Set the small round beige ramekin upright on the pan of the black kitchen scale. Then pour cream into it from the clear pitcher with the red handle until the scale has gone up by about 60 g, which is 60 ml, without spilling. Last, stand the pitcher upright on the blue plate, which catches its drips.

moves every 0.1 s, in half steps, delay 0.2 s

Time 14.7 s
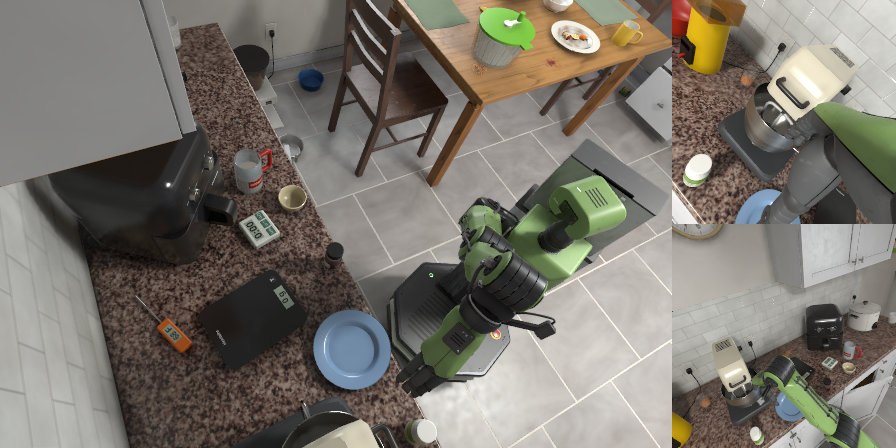C559 R560674286500600500429500430096t515488623i521606624m504606625r487607622e598681346

hold
R500498500
R500492500e500492500
R500484500e498486499
R500478500e498478499
R500472500e500472500
R500464500e500464500
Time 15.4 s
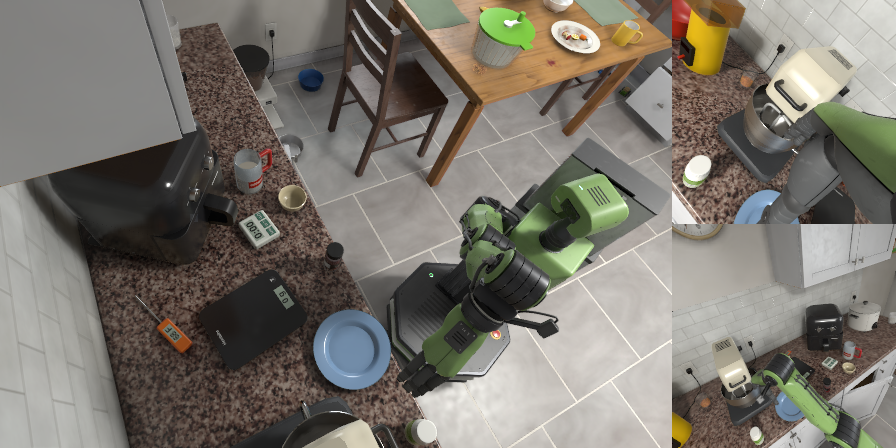C559 R560672286500600500429500430096t515488623i521606624m504606625r487607622e598679346

R500456500e503454502
R500452500e507446507
R501446498e512440511
R501446498e510442510
R501450498e505450503
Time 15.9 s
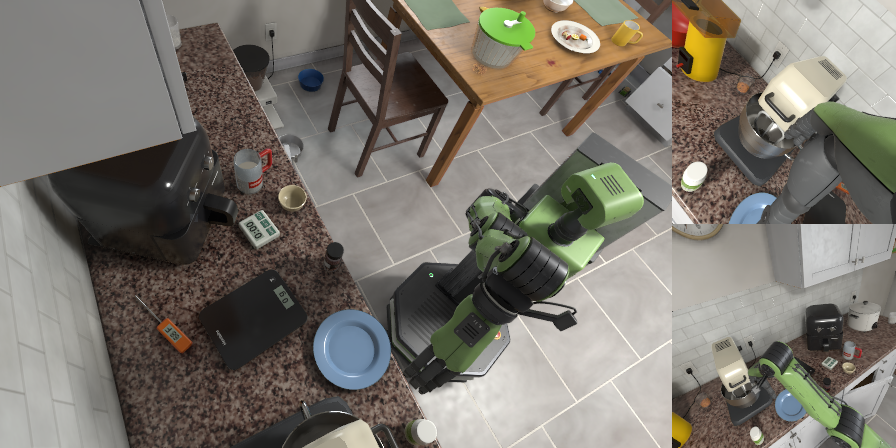C559 R560661286500600500429500430096t515488623i521606624m504606625r487607622e598668346

R498452499e502454501
R497454498e500456500
R498452499e502454501
R499452497e502454501
R501452498e502454501
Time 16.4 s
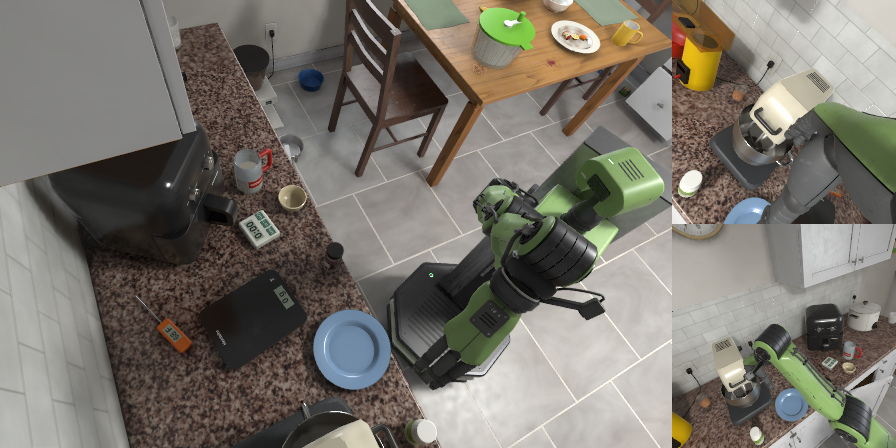C559 R560648286499600500429499430096t515488623i521606624m504606625r487607622e600654347

R499454497e500456500
R498454499e500456500
R498452499e502454501
R500454500e498458499
R501454498e498458499
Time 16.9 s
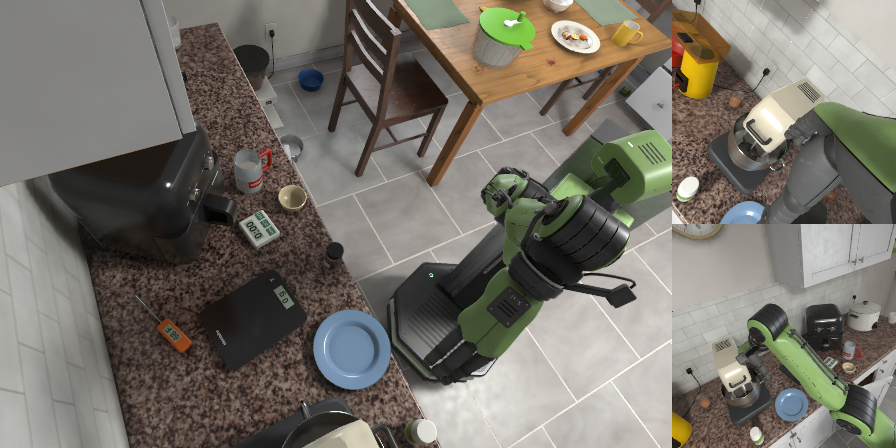C559 R560635286499600500429499430096t515488623i521606624m504606625r487607622e600642347

R499454497e502456501
R499452497e503454502
R500452500e502454501
R500452500e502456501
R498454499e500456500
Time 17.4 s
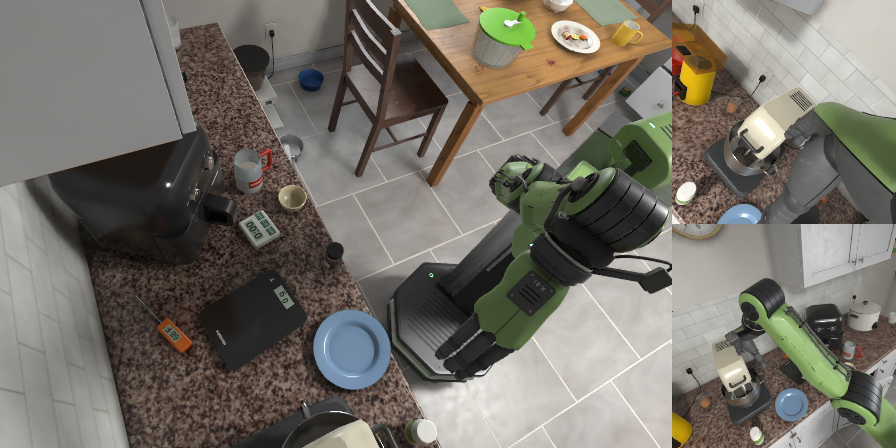C559 R560623286499600500429499430096t515488623i521606624m504606625r487607622e600629347

R498454499e500456500
R499452497e502454501
R499454497e500456500
R501454498e500456500
R500454500e500456500
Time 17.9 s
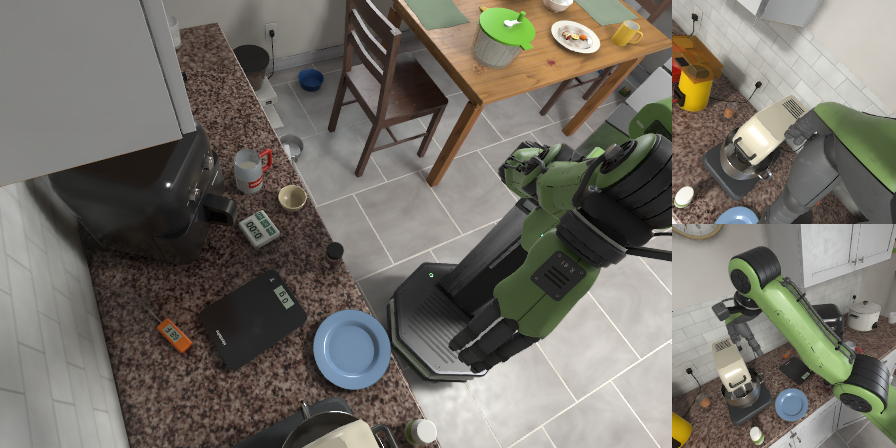C559 R560610286499600499429499430096t515488623i521606624m504606625r487607622e600617347

R498452499e502454501
R498452499e502454501
R500452500e502454501
R500452500e502454501
R499456497e498458499
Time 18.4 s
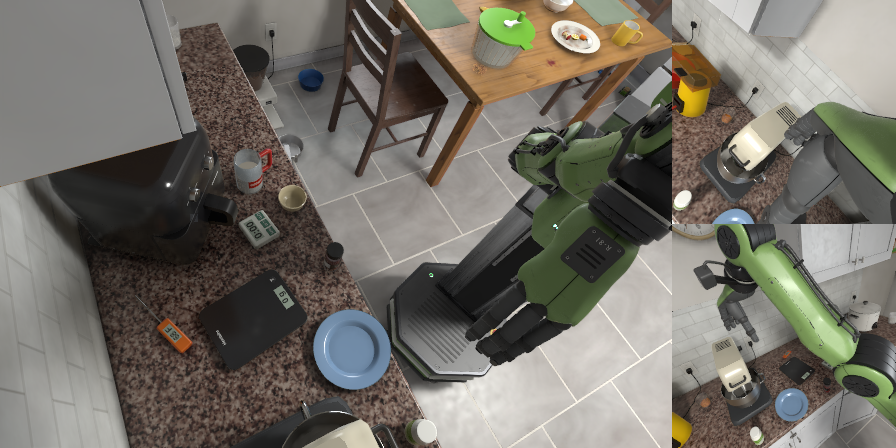C559 R560598286499600500429499430096t515488623i521606624m504606625r487607622e600604347

R499462497e493468493
R499468497e487480487
R500476500e491484492
R500486500e498488499
R502492501e502492501
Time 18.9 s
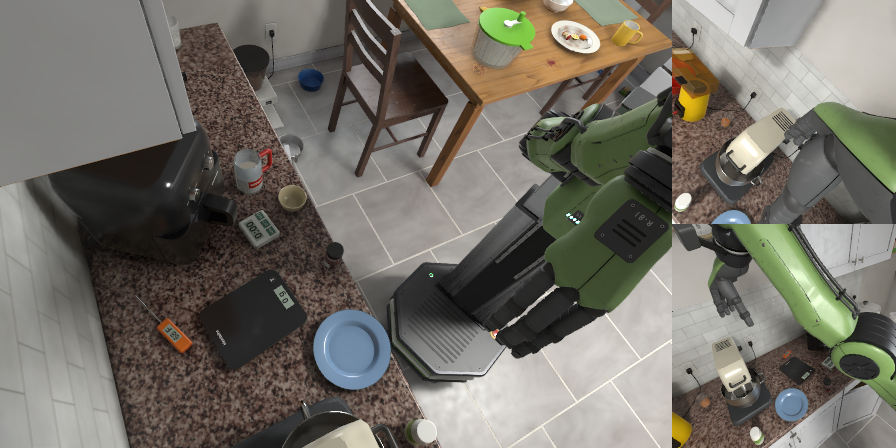C559 R560587285500600500429500430096t515488623i521606624m504606625r487607622e598594346

hold
hold
hold
R488504504498502499500
R473510508497504498500
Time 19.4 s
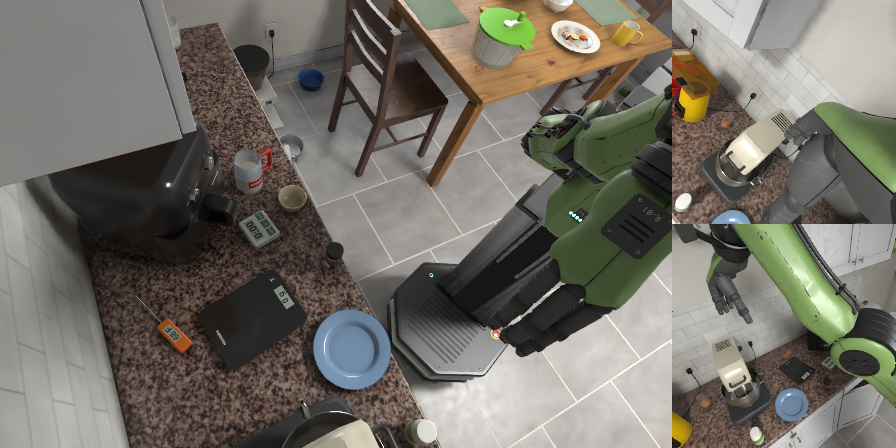C559 R560586286500600500429500430096t515488623i521606624m504606625r487607622e598593346

R448520513495508494500
R428530516491514492500
R415540525488516492500
R412548529488518492500
R414554531488520492500
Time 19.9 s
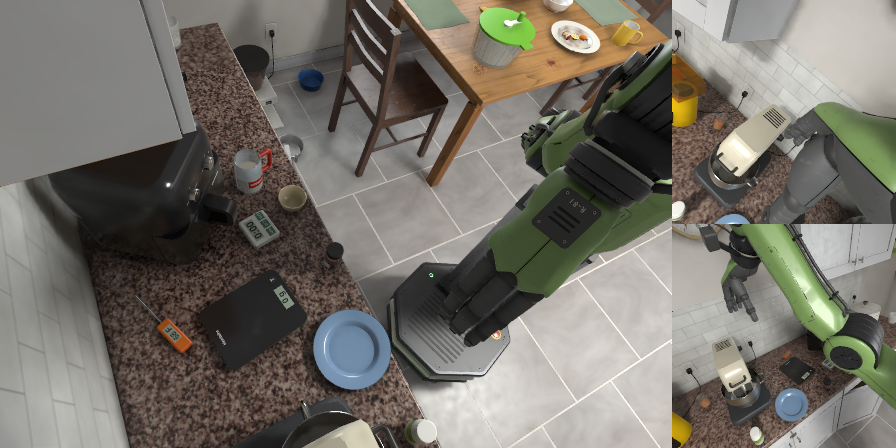C559 R547591288504600494424500435096t515488623i521606624m504606625r487607622e590598346

R417554533489520495500
R420558535489522495500
R424562540491524496500
R427566542489524498500
R432568546489526498500
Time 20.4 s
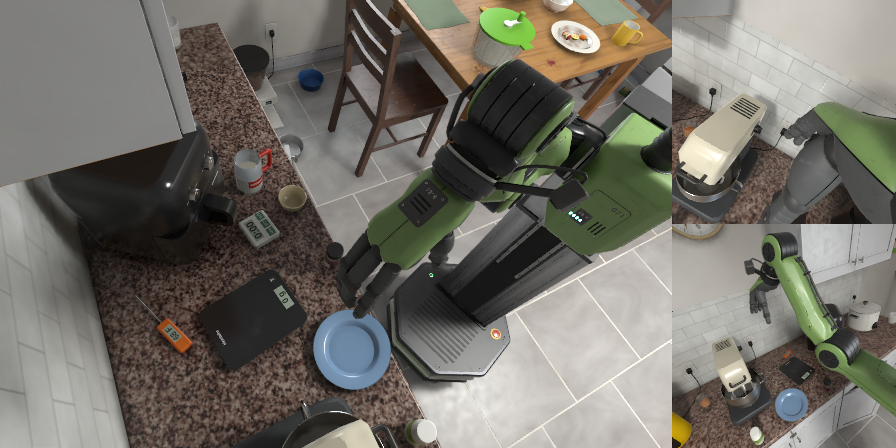C559 R525606297508598482412498452096t515488623i521606624m504606625r487607622e573617347

R437570549489528498500
R444570554491530499500
R449574557491530499500
R455576559490532500500
R461576561490534500500
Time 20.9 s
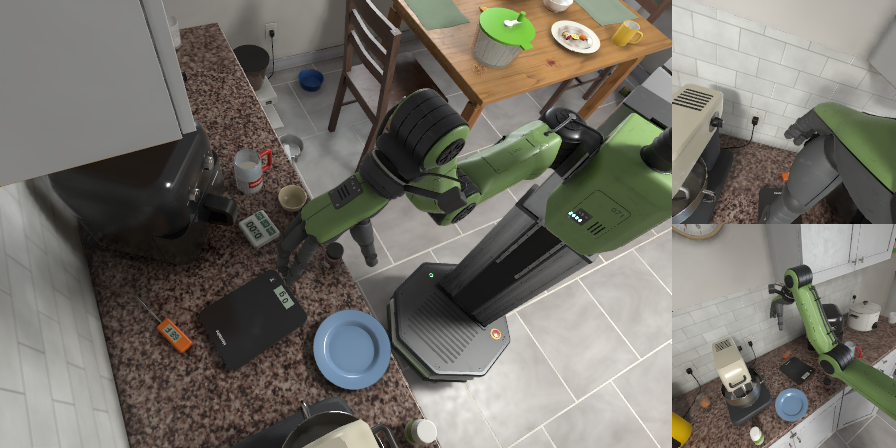C559 R507625309503596471403496477096t515488623i521606624m504606625r487607622e562639352

R466576564490534500500
R472576563492534502500
R476576564492534502500
R480574564492534502500
R483572564491534503500
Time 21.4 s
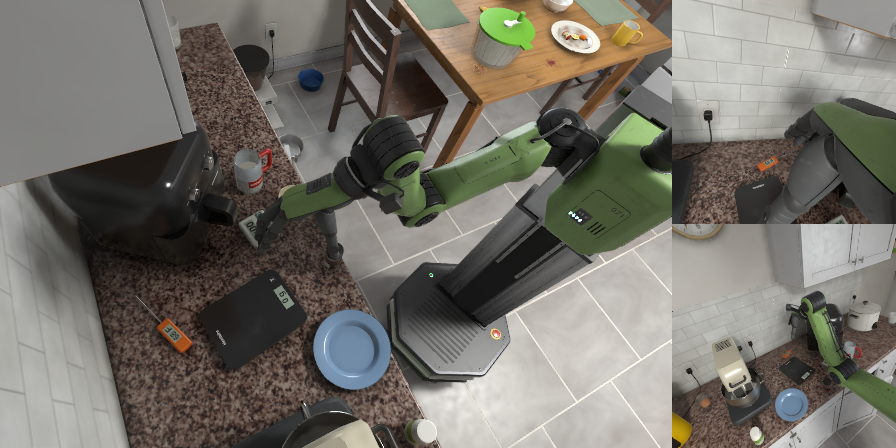C559 R497646326491592463401494509096t515488623i521606624m504606625r487607622e556664364

R486572563491534503500
R489572565491534503500
R491572566492534504500
R493572568491534506500
R494572569491534506500
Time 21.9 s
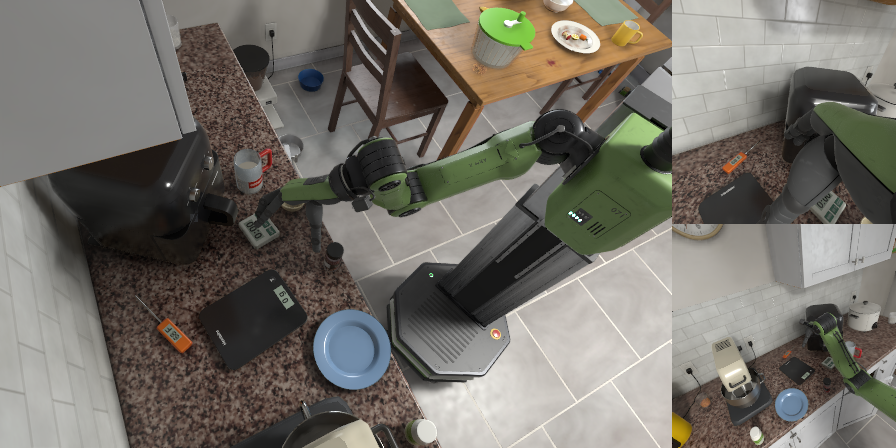C559 R492665343475588459409494541096t515488623i521606624m504606625r487607622e556684381

R496572573492534504500
R498570574492534504500
R498570574491534506500
R500572575491534506500
R503572577491534506500
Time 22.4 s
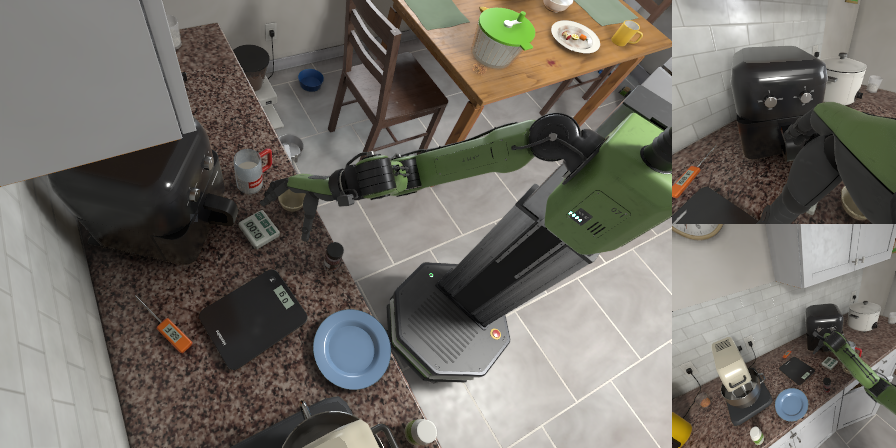C559 R490685362458583463427494568096t515488623i521606624m504606625r487607622e562697404

R505570578493534507500
R505568578493532507500
R506566577494532505500
R509568579494532505500
R512566578493532507500
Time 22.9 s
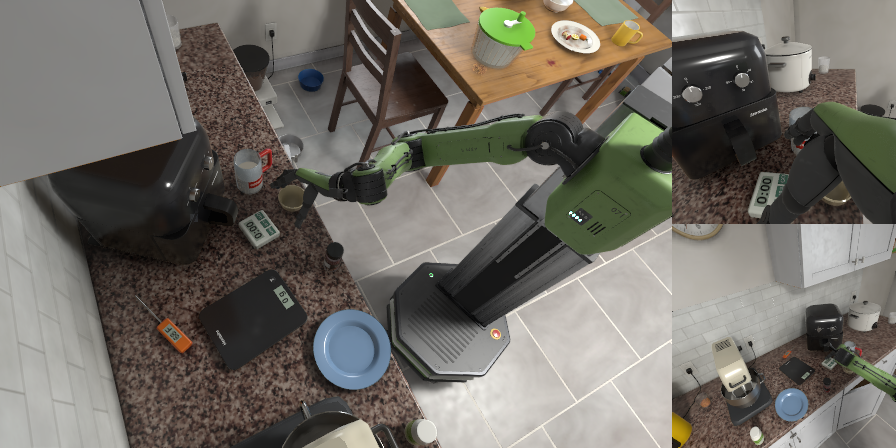C559 R491704384443577472452496588096t515488623i521606624m504606625r487607622e570701427

R513564577494530505500
R514560572495528507500
R514554565495524507500
R512538547498518503500
R508522527499510502500
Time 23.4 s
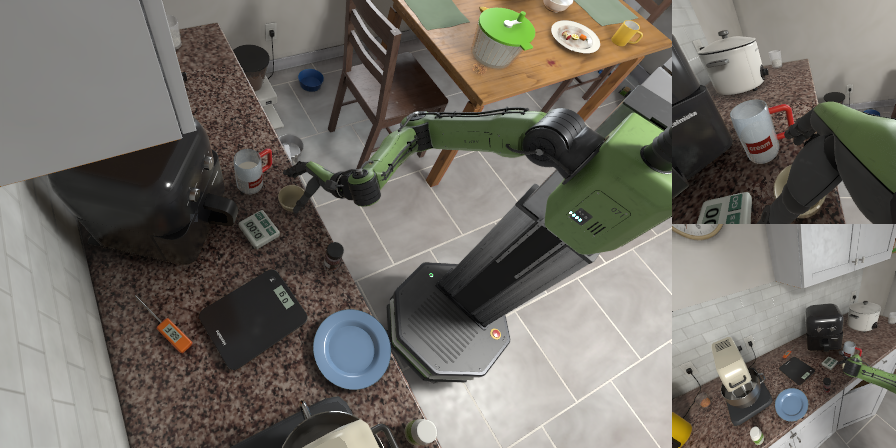C559 R493721405432572485478499597096t515488623i521606624m504606625r487607622e577698443

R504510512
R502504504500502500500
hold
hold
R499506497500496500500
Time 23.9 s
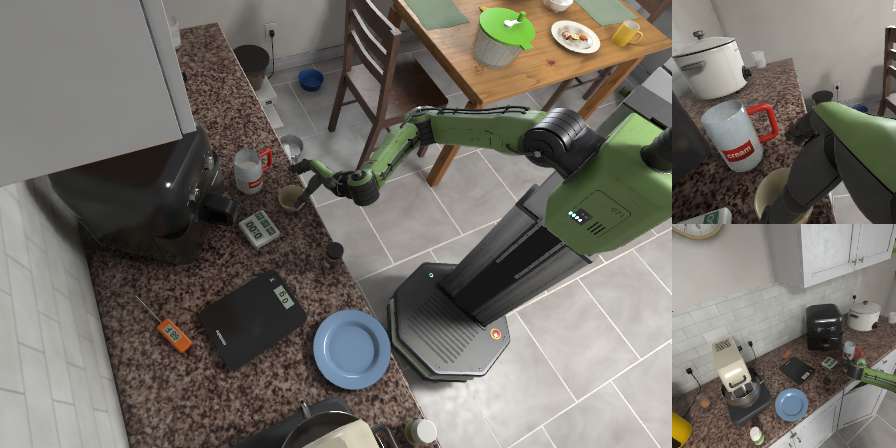C559 R495726411430571489485500599096t515488623i521606624m504606625r487607622e579697447

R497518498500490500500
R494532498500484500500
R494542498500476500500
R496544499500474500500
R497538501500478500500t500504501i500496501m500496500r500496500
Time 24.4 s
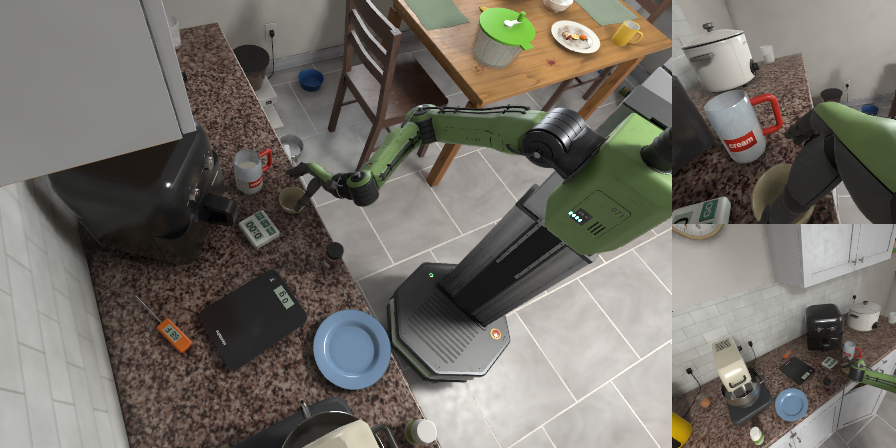C559 R494731410431571483476500597096t515488623i521606624m504606625r487607622e580697448

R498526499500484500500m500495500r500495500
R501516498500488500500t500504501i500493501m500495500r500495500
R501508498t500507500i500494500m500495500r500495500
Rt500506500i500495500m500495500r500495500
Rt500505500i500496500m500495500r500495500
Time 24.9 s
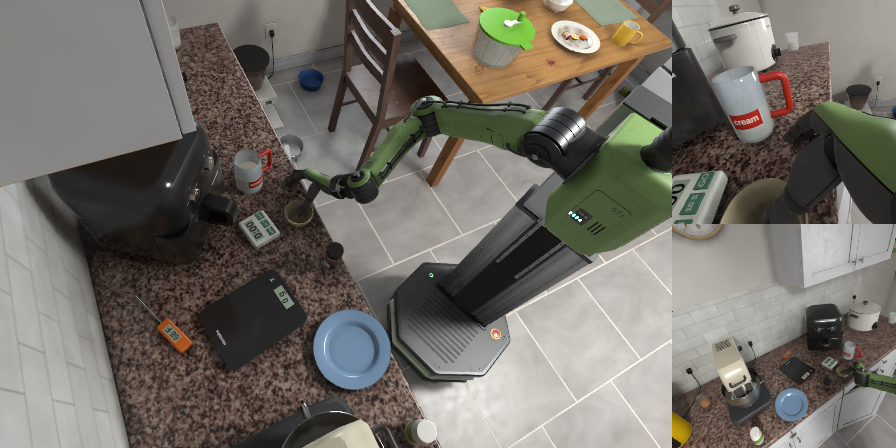C559 R493739410435571472460500592092t515493624i521599626m504601625r488601622e583694454

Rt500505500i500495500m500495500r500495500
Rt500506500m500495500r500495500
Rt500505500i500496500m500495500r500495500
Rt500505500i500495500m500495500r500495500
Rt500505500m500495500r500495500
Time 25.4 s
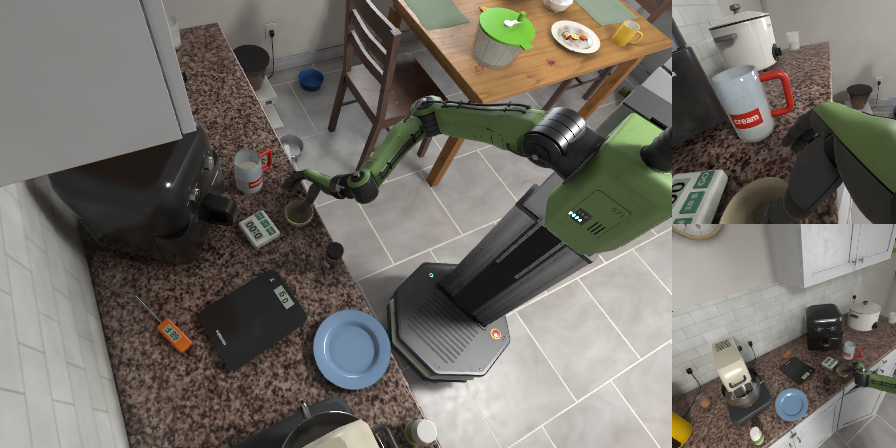C559 R493739410435571472460500592074t515503624i521591625m504593625r488593622e583694454

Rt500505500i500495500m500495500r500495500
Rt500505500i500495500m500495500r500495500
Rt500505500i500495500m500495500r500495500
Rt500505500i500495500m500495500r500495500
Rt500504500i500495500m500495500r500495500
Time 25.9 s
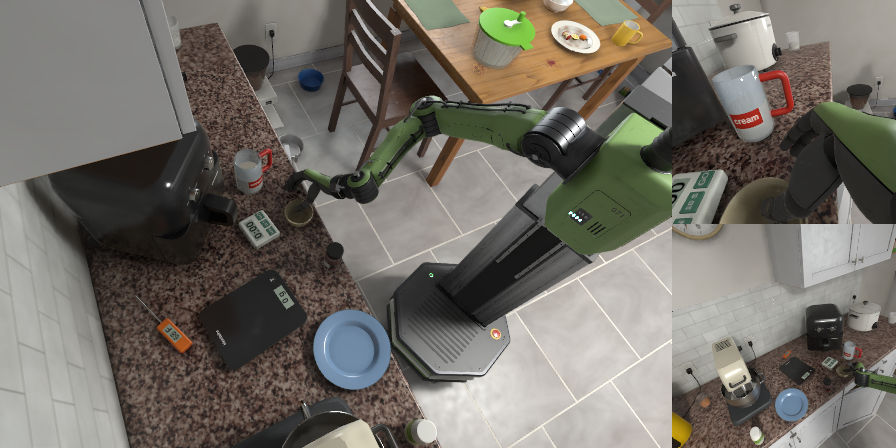C559 R493739410435571472460500592059t515510624i521583625m504585625r488585622e583694454

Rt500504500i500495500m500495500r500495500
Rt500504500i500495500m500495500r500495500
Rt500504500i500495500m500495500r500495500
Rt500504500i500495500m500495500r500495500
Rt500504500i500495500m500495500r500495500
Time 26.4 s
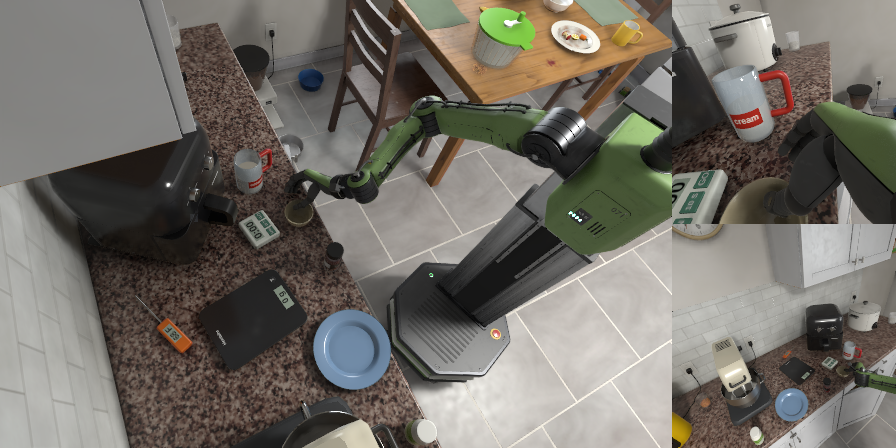C559 R493739410435571472460500592045t515516624i521576625m504577625r488577622e583694454

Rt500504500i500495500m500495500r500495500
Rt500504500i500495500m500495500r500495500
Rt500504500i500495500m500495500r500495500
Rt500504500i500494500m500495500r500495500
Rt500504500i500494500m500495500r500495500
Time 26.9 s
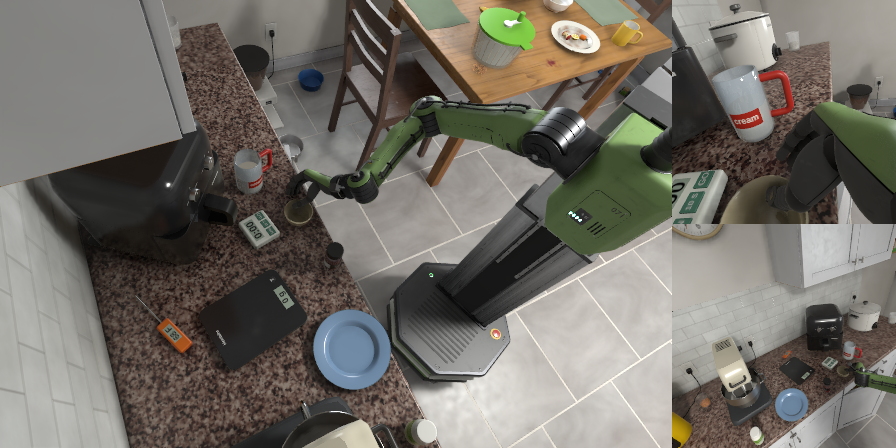C559 R493739409435571472460500592031t515522624i521568626m504569625r488569622e583694454

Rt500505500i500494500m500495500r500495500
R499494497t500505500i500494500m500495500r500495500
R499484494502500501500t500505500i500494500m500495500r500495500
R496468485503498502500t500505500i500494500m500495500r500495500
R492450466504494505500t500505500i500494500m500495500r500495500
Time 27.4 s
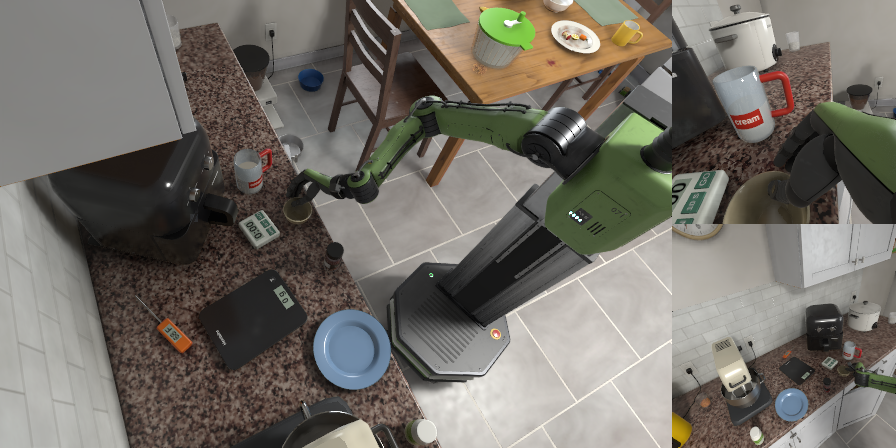C559 R493738409435571472460500592016t515529624i521558626m504561625r488561622e583694454

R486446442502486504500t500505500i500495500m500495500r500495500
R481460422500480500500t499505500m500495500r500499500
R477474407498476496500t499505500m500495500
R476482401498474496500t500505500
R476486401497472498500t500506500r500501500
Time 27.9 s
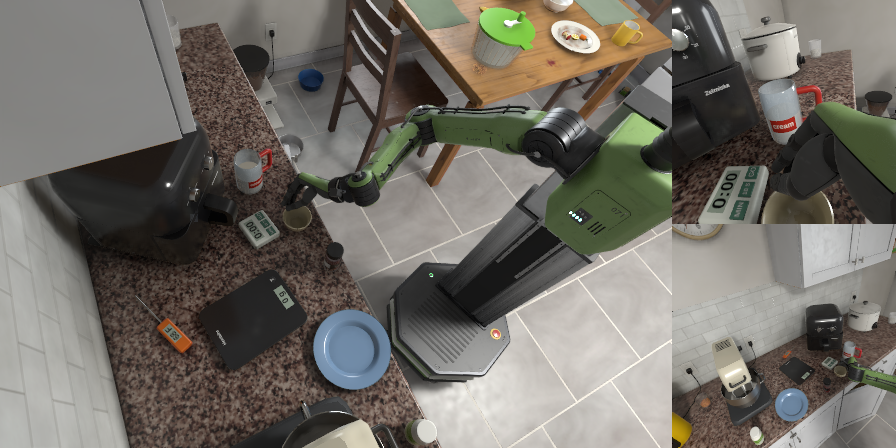C559 R490727395438570465450498586001t515536625i521551626m504553626r488555622e580697448

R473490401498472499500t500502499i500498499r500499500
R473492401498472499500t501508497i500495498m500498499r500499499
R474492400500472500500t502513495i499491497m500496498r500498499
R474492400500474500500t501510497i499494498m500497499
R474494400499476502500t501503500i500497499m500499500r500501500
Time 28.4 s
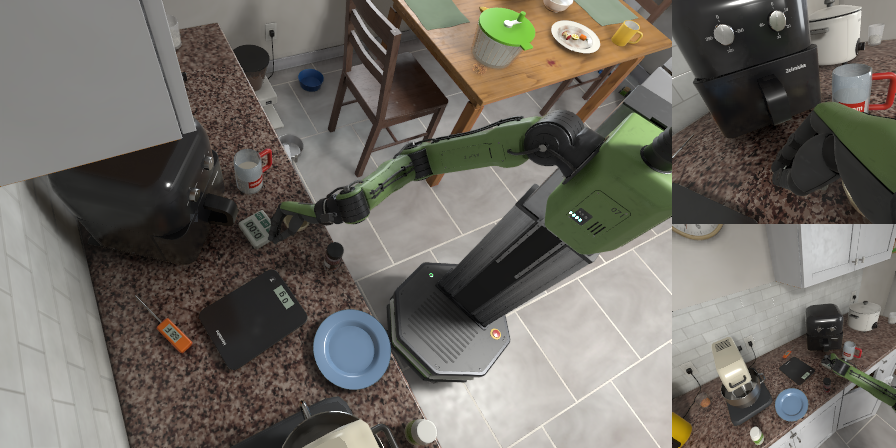C559 R483724367451571450429501571000t515541624i521551626m504550625r488555621e577709426

R476496401499476502500
R476498401499478502500t501502499
R475504403500480500500t500502499i500498499m500500499
R477514409500480500500r500501500
R481524424499484502500t500503499
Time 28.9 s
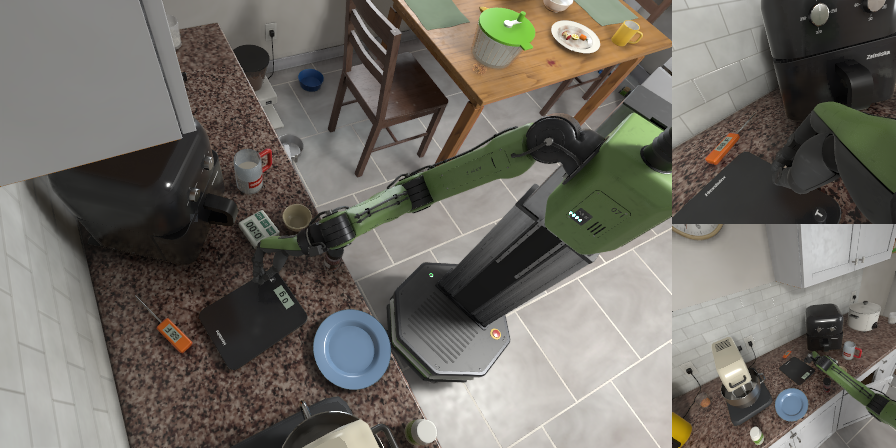C559 R476723339463571439415501553000t515541624i521551626m504549625r488556621e573711401

R489534449499488502500t501504499i499497499
R495536472500492500500
R498530489500496500500r500501500
R498518496500498500500m500499500
hold
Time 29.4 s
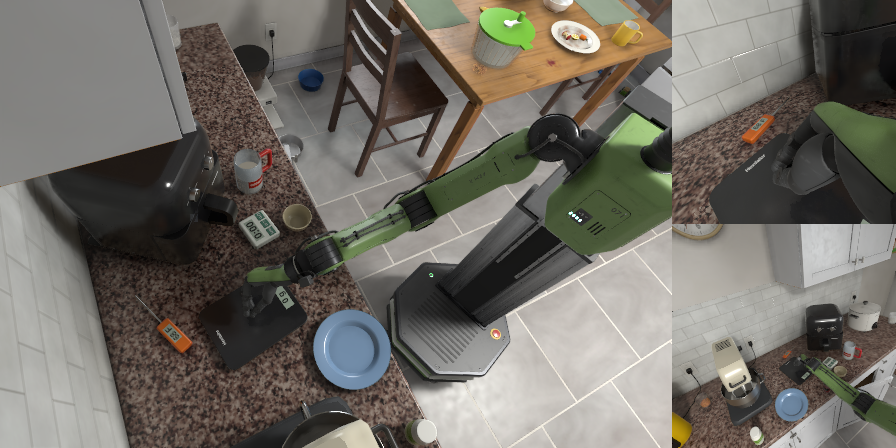C559 R473730323471571435409500542000t515541624i521551626m504550625r488557621e571707385

R500502500
Rr500501500
hold
R501500506t500499500i500501500m500503501r500504501
R504496515500502500500t500480503i501520503m499520504r499517504
R512492532500506500500t500457502i502540503m499541504r499534503
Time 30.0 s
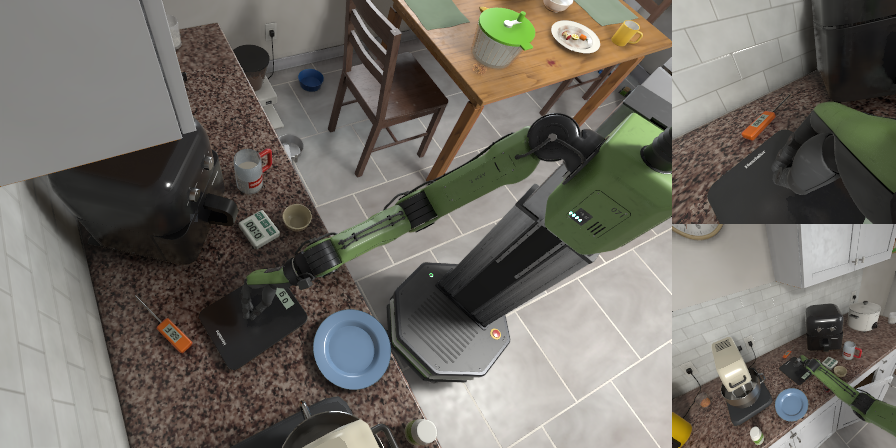C559 R473732323471571435409500541000t515541624i521551626m504550625r488558621e571707385

R518490556498512499500t501451498i500549497m500548499r500535500
R523486576498516499500r501525498
R528482587501518498500m501518496r501517497
R532482592501520498500
R532482592498522499500
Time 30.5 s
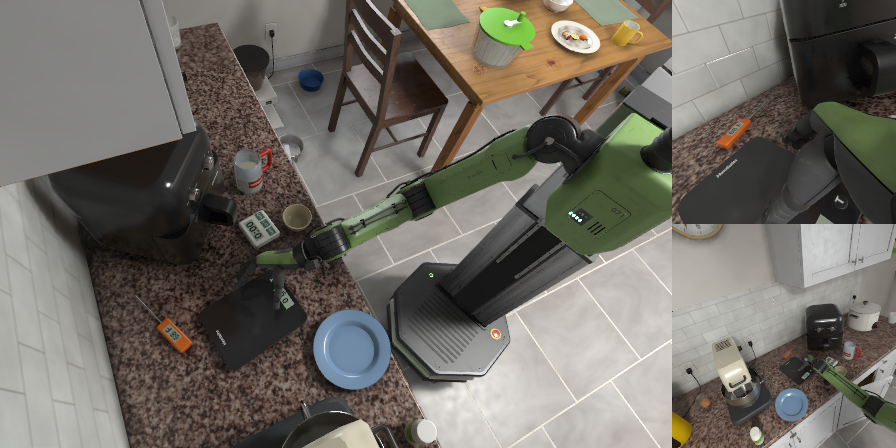C559 R477729337465570438413501550095t515490624i521600626m504602627r487600623e574711396

R533482593500524500500
R533482593501526498500
R534484591501526498500
R534486591502528501500
R537486591502528501500
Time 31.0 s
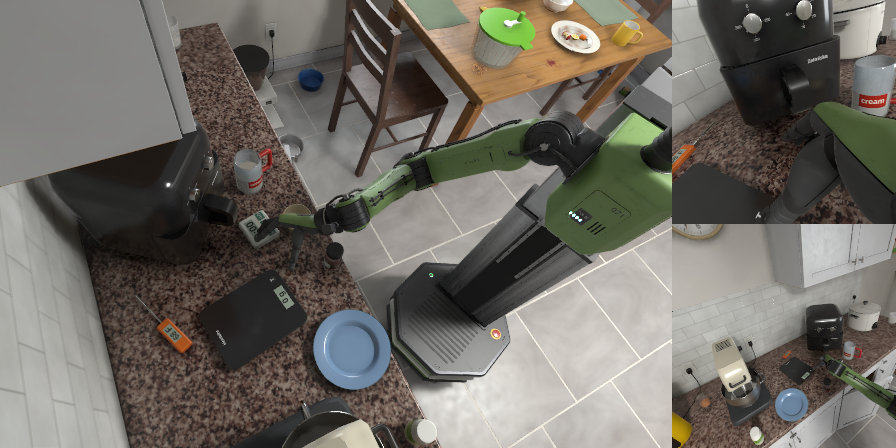C559 R485724363453571448427501568096t515488623i521601626m504606625r488607622e577711419

R539490592503530502500
R538498586502532501500
R536508578500530500500
R533516561500526500500
R523516540500518500500
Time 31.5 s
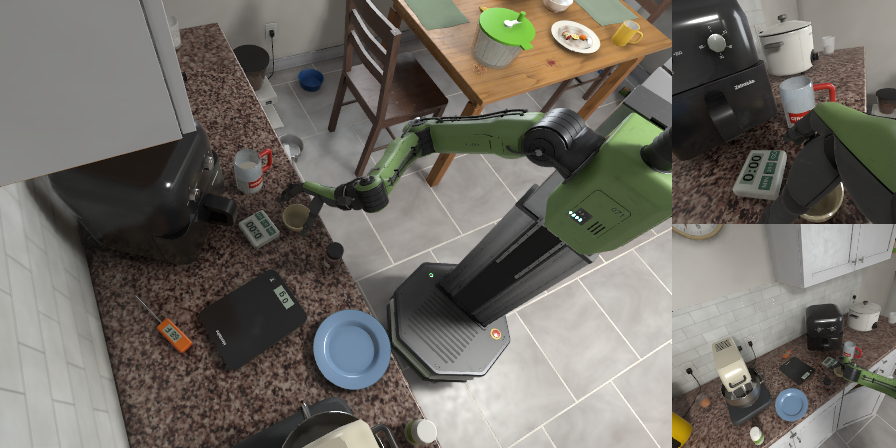C559 R495722388439571463448500585096t515488623i521601626m504606625r488607622e580702442

R513510521500510500500
R504504508
hold
hold
R497508498501496498500
R493518495500490500500
